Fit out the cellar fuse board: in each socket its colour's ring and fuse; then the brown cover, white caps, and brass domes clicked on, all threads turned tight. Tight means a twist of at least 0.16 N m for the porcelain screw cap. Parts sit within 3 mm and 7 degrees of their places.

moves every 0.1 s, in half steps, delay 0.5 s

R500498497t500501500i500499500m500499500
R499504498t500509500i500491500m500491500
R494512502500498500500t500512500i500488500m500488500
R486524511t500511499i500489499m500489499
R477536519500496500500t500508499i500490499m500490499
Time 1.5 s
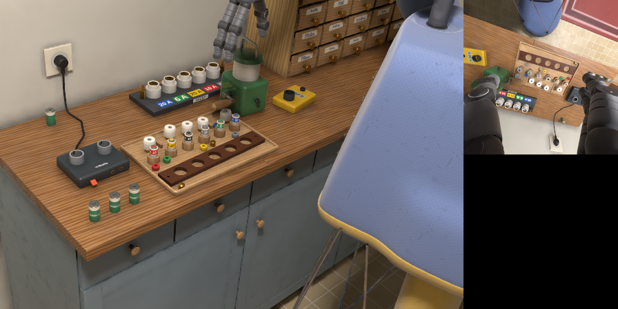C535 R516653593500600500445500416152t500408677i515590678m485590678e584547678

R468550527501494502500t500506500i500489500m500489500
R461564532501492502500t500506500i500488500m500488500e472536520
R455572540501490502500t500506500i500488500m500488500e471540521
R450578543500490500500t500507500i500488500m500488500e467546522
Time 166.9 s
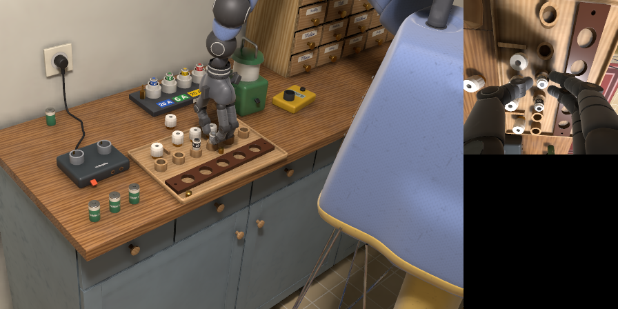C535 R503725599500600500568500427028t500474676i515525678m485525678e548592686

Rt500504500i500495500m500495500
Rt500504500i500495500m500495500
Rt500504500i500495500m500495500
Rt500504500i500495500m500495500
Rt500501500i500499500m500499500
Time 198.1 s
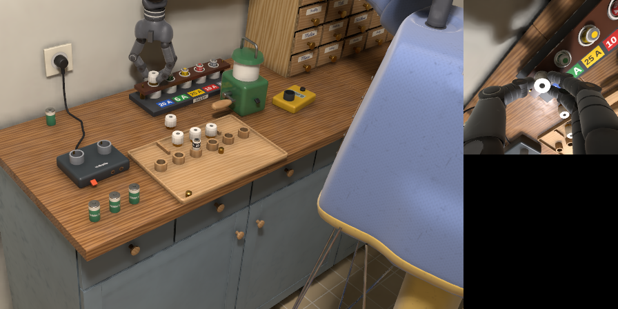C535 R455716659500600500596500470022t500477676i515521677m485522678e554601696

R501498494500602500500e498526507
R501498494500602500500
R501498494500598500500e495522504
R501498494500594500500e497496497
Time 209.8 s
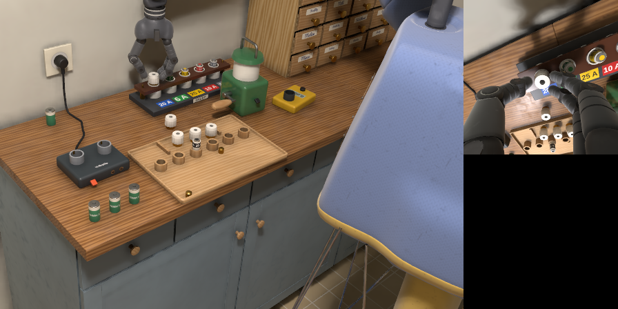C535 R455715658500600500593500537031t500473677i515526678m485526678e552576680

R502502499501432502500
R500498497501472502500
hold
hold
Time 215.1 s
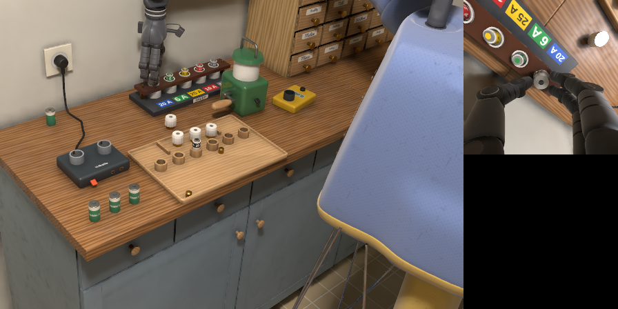C535 R455715659500600500493500400030t500473676i515525678m485526678e554597695

R501496494501394502500e494468474
R502496496501394502500
R501496494501394502500
R500496497500394500500e490470469
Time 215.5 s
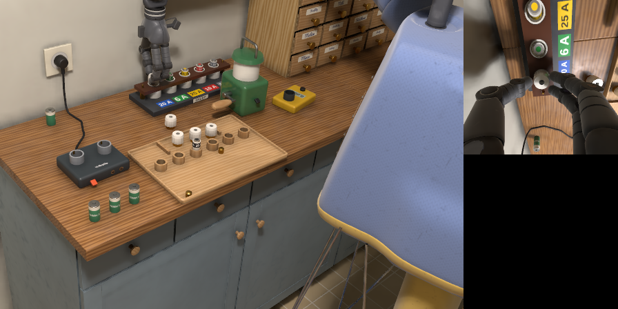C535 R455715659500600500562500422031t500472676i515525678m485526678e554590691

R499496496500394500500
R501496494501392502500
R502498496501390502500e491468464
R503500495501390502500
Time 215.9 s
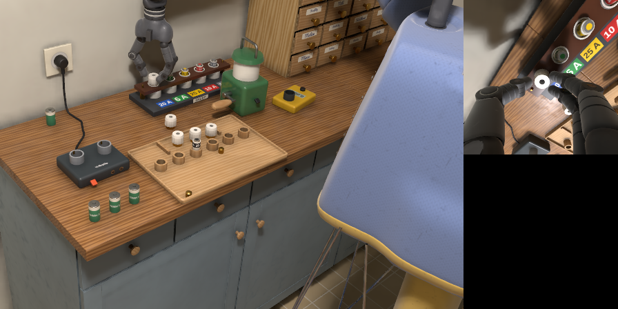C535 R455715658500600500599500487031t500472676i515525678m485526678e553582685

R503502495500390500500
R502504496500390500500
R502506499501392502500e483476454
R503504497501412502500
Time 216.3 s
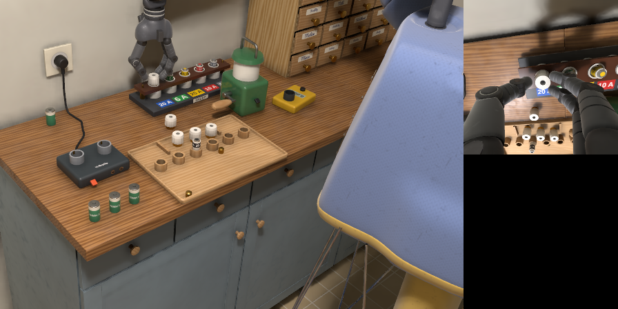C535 R454715658500600500580500560031t500472676i515526678m485526678e552574678

R502500496500454500500
R500498497500486500500
hold
hold
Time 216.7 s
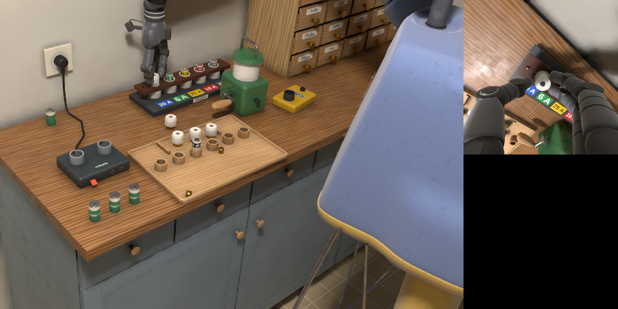C535 R455716658500600500513500599031t500472676i515526678m485526678e550567670

R502498496500508500500t500505500i500495500m500494500e498516517
R502496496500518500500e501524530
R502498499500532500500t500505500i500495500m500499499e504540549
R500498497500550500500t500501500i500499500m500497499e503548551
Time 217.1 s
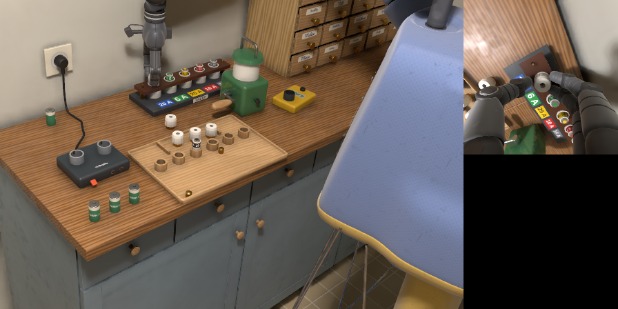C535 R455717658500600500482500598031t500472676i515526678m485526678e549564664

R500498497500576500500t500506498i500495498m500492497
R500500497500596500500t500513495i500490496m500486496
R499498496500606500500t500517493i500487495m500484495
R500498497499610498500
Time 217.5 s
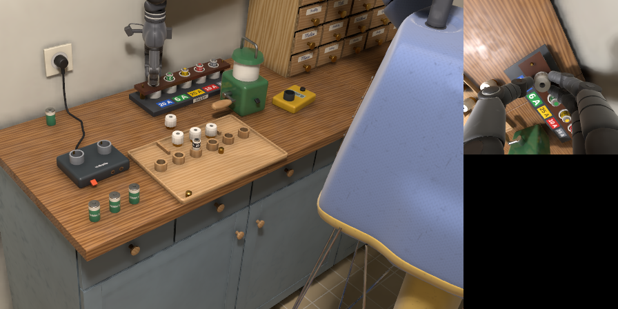C535 R455717658500600500490500600026t500476677i515523678m485525679e549565667

R500498497499610498500i500487496m500484495e497544531
R500498497499610498500
R499498496500608500500t500516494m500485495
R502498496500608500500
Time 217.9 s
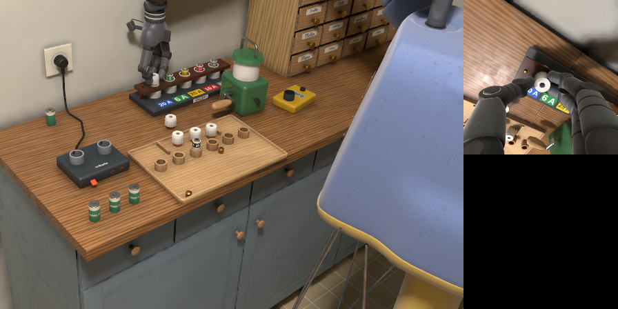C535 R455717658499600500546500589023t500477676i515522678m485524678e551573677

R502498496500606500500e498540523
R501498494499606498500
R501498494499604498500
R501498494500604500500e498540520
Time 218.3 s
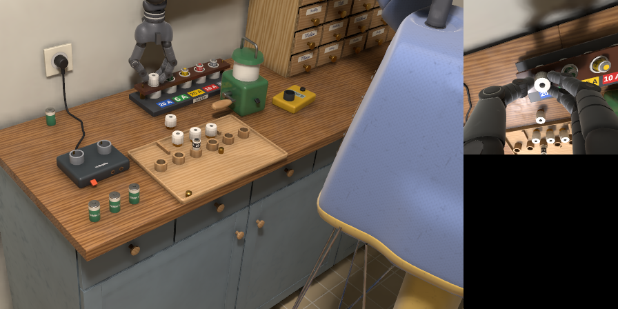C535 R454717659500600500596500529022t500477676i515521678m485523678e552582684

R501498494500604500500
R501498494500604500500
R501498494499604498500e497538515
R499498496500604500500
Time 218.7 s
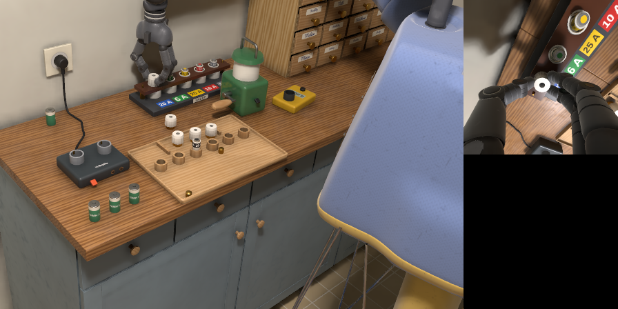C535 R455717659500600500589500455022t500477676i515521678m485523678e553590690

R501498494500604500500
R501498494500602500500e497534513
R498498494500602500500
R498498494500604500500e498532510
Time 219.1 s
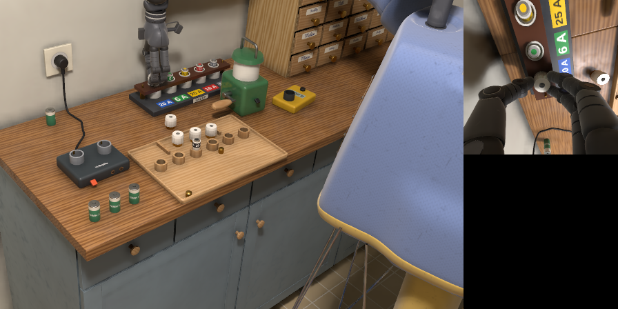C535 R455717659500600500525500403022t500477676i515521678m485523678e554599695

R499498496498604501500
R499498496498602501500e500530510
R499498496500598500500e496512501
R498498494500588500500e494474487
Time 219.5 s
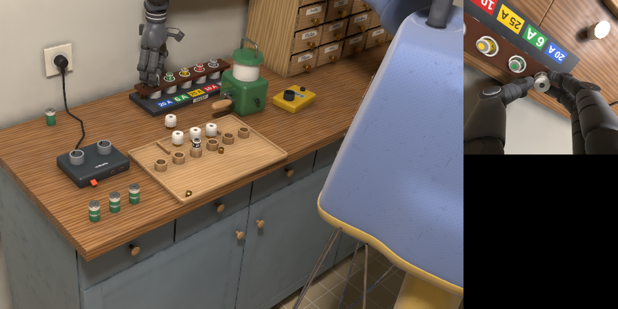C535 R456718659500600500461500408022t500477676i515521678m485523678e554604698

R498498494500576500500e495444475
R499498496500558500500e495448475
R499496496500542500500e497466484
hold
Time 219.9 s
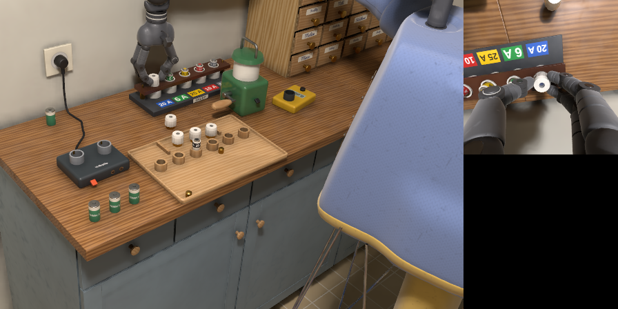C535 R456718659500600500409500458022t500477676i515521678m485523678e554610700

R499498498
R499498498500502500500
hold
hold
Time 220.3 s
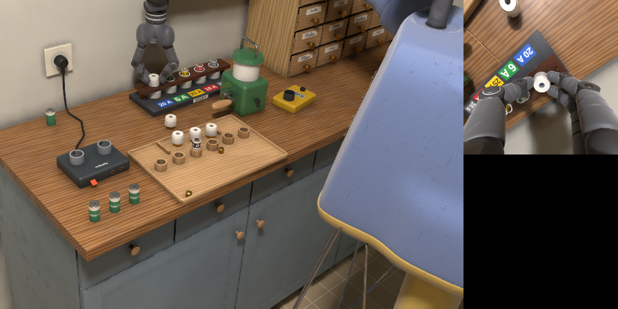C535 R456718658500600500400500507023t500477676i515520678m485523678e554601696

R500496497t500512496i500493498m500491498
Rt500503499i500498499m500498499
R500494497t500499500i500501500m500501500
R500492497t500498500i500502500m500502500
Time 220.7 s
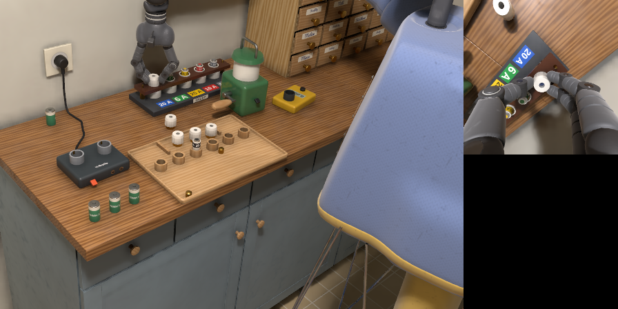C535 R456718658500600500401500512023t500476676i515520678m485523678e554599695

R500478497t500497500i500503500m500503500
R500466497t500495500i500506500m500505500
R502458493501494502500i500507500e505478493
R504460486501484502500i500505500e505474491
R510472471500460500500e501476489
R517490455500438500500e497480487
R523498437500416500500e495474481
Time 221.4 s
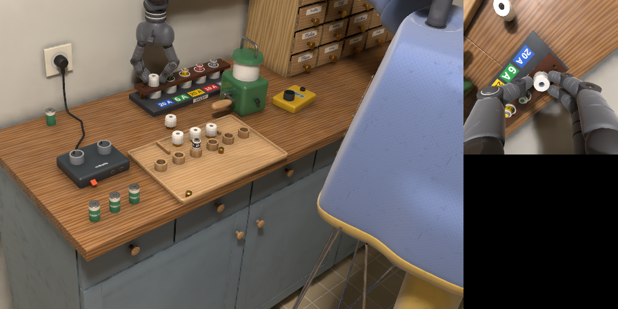C535 R456716658500600500401500513028t500473677i515523678m485525679e554598695

R530498423502402499500e493470475
R534496412500396500500e490468472
R535496407500396500500e489468470
R536498406500396500500e486468467
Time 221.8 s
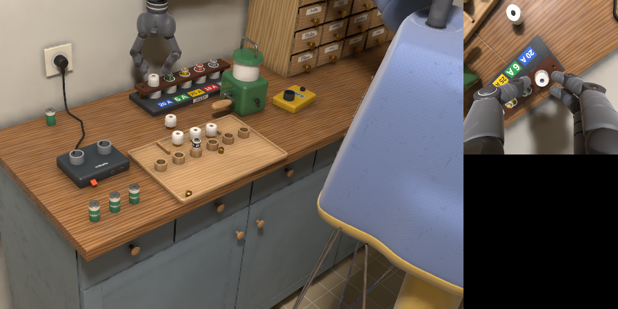C535 R456709656500600500400500499038t500469677i515529678m485530679e555592694

R535500407500394500500e484470464
R535506407500394500500e480474462
R536514408500396500500e477478459
R536530408500396497500e467488457
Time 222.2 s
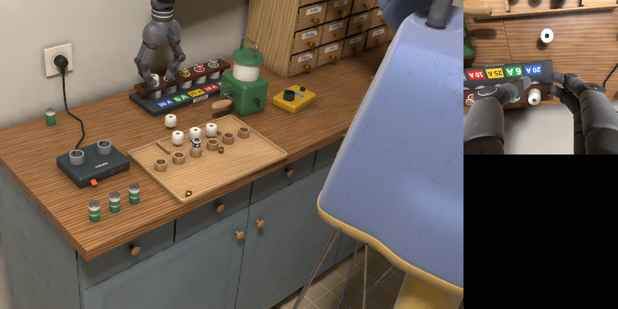C535 R462709641500600500422500437038t500469677i515529678m485530679e555585689

R533538414499398498500e464496457
R527540429499406498500e467500463
R521536447500420500500e472502469
R513528466500446500500e479506481
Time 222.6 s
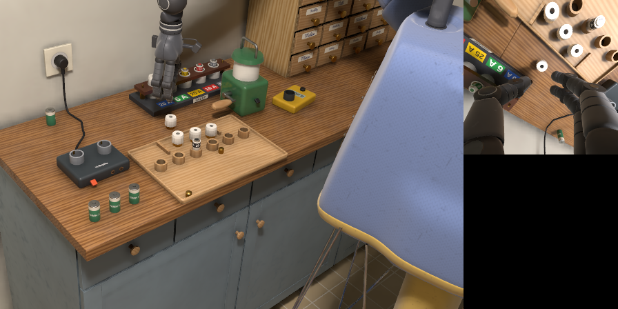C535 R469710622499600500488500401038t500469677i515529678m485530679e552578681

R506518479498472501500e488508492
R504508492498488501500e496508501
R502502496
hold
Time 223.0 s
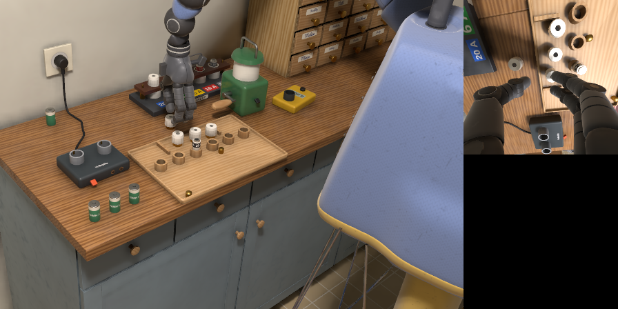C535 R476717605500600500557500418038t500469677i515529678m485530679e545575671

hold
hold
hold
hold
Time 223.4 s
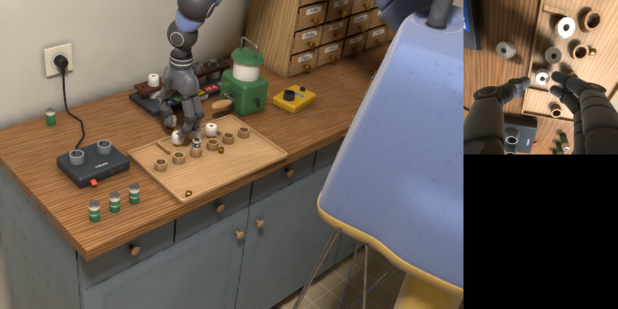C535 R478722600500600500577500436038t500469677i515529678m485530679e542575668

R500506497
R502514496
R503522497
R502526499
R500524497
R500518497
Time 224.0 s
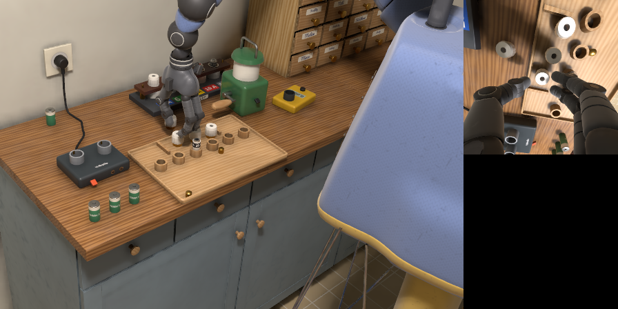C535 R478722600499600500577500436038t500469677i515529678m485530679e542576668

R500510497
hold
R502500496
hold
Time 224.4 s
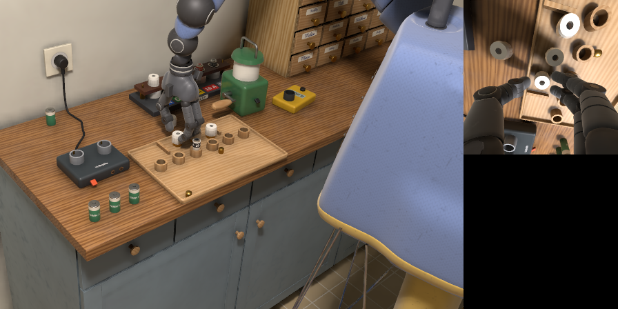C535 R478728600500600500577500436038t500469677i515529678m485530679e539579669

hold
hold
Rt500505500i500495500m500494500
hold
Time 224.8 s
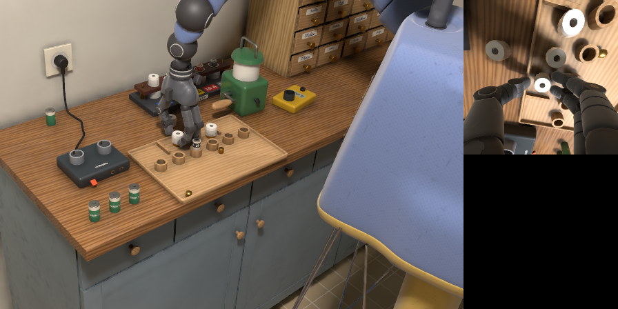C535 R478729600500600500577500436038t500469677i515529678m485530679e539581669

Rt500505500i500495500m500494500
Rt500505500i500495500m500494500
Rt500505500i500495500m500494499
Rt500500499i500495500m500499499
Rt500504498i500498499m500496498
Rt500509497i500496498m500493498
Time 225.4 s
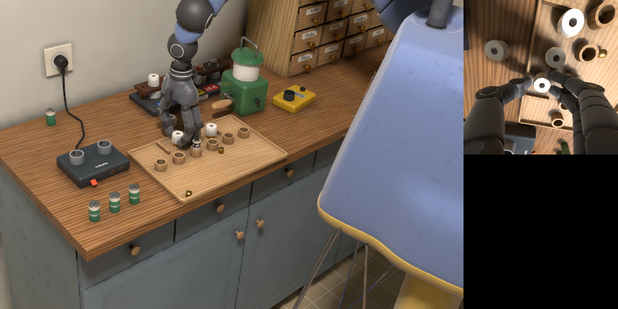C535 R478729600500600500577500436031t500473677i515526678m485526679e539581669

Rt500513496i500494497m500491497
Rt500510497i500495498m500492498
R500490497t500508497i500494498
R500474497
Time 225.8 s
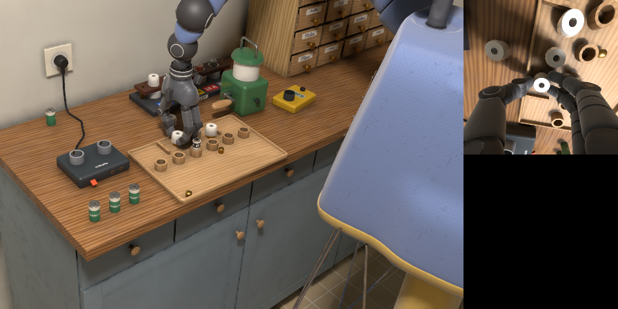C535 R478729600500600500577500436026t500475677i515522679m485523679e539581669

R502448499t500509497m500491497e520468496
R500416500500498500500e533448493
R498404510500486500500i500493498e544440497
R496412527502466499500t500510497m500490497
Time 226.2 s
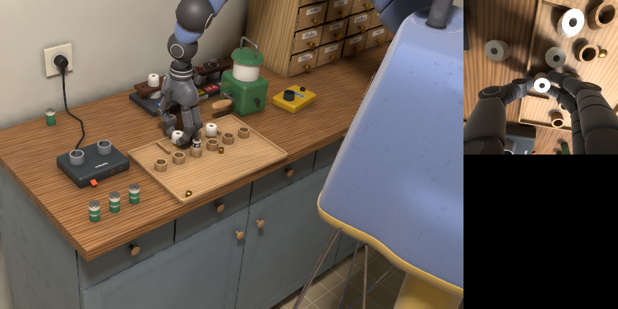C535 R478729600500600500577500436024t500476676i515522678m485523678e539581669

R491438549502444499500t500511497i500492498m500489497
R488466567500428500500t500512496i500491497
R487488578500420500500e532470505
R486494584500418500500e529464492
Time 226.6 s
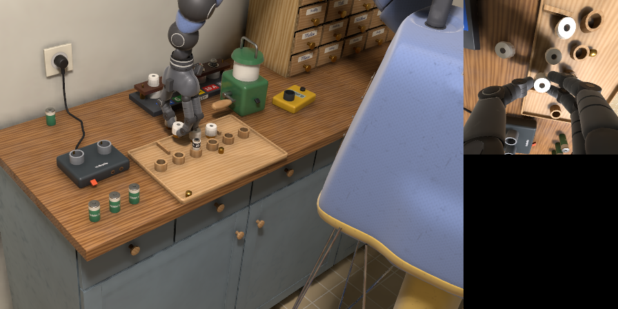C535 R478717601499600500578500437024t500476676i515522678m485523678e546570668

R486494584503416500500e524470491
R486496584503416500500e520482499
R484496588501416502500e517486502
R484498588500416500500e513488500
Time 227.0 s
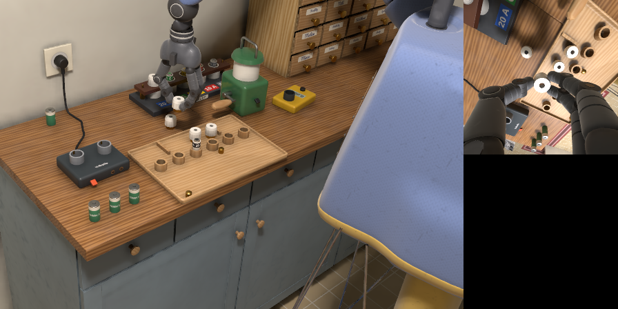C535 R476706612500600500597500475023t500476676i515522678m485522678e555562669

R484496588501416502500e509488495
R486498587501414502500e505488493
R487496585501416502500e501490492
R486496581501418502500e500500500
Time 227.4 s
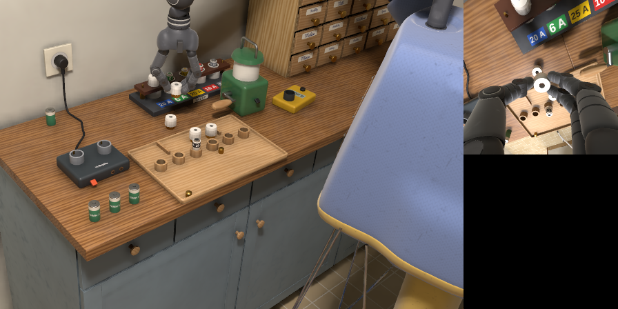C535 R473706628500600500596500528023t500476676i515522678m485522679e559557668

R488496574501422502500e501518520
R489500566503430500500e501528533
R492506553503440500500e498532535
R496514529501462502500e493532529
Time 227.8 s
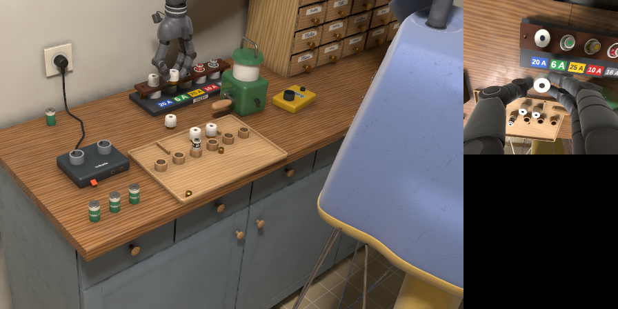C535 R470706647500600499563500578023t500476676i515522678m485522679e561554667

R498518510501482502500e492530525
R499512498e492528522
R500506497e495524519
Re496516514
